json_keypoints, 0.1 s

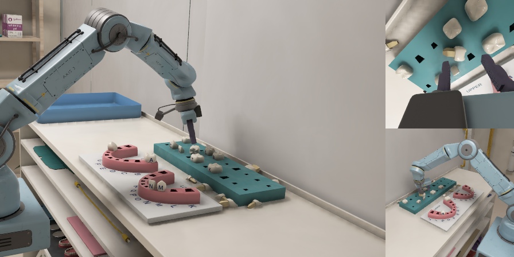R 680 92 84, 18 -19 -97, -45 -89 9, 55. Base. Camera -87 -1200 471, 50 84 -23, 87 -50 6
{"arm": {"points": [658.1, 114.5, 200.3, 696.6, 125.5, 81.2, 663.0, 58.9, 87.7]}, "base": [0.0, 0.0, 0.000]}

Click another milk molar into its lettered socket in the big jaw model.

{"arm": {"points": [660.8, 88.7, 203.4, 675.8, 119.4, 82.4, 660.7, 46.2, 85.1]}}
